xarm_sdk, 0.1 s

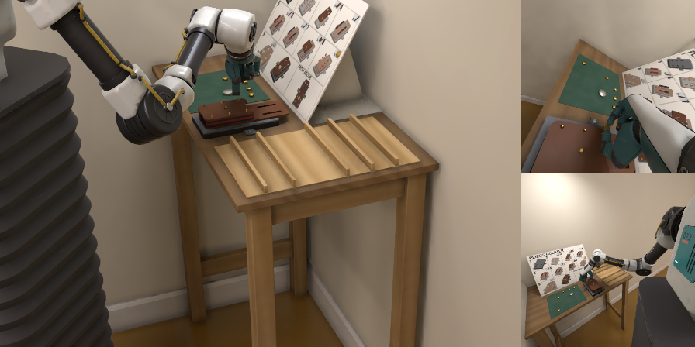R 470 -327 53, 0 0 -100, 92 40 0, 2, tips 18 34 106, 18 58 108, 6 44 67, -10 41 60, -21 41 54. Base. Camera -1104 -1148 851, 78 38 -50, 42 -91 -4
arm.set_servo_cartesian([470.4, -327.3, 53.3, 179.9, 0.0, 113.7])
arm.set_gripper_position(17)
arm.move_thumb(17.9, 33.6, 106.4)
arm.move_index(18.3, 57.6, 108.0)
arm.move_middle(6.2, 43.5, 67.3)
arm.move_ring(-9.5, 41.4, 59.8)
arm.move_little(-21.4, 40.6, 54.1)
base.move(0.0, 0.0, 0.0)

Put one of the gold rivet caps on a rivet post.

arm.set_servo_cartesian([469.6, -331.7, 46.9, 179.9, 0.1, 113.7])
arm.set_gripper_position(0)
arm.move_thumb(17.9, 35.6, 105.4)
arm.move_index(18.7, 54.7, 106.7)
arm.move_middle(6.2, 43.6, 67.5)
arm.move_ring(-9.7, 40.8, 59.4)
arm.move_little(-21.2, 40.6, 54.1)
base.move(-0.1, 0.0, 0.0)
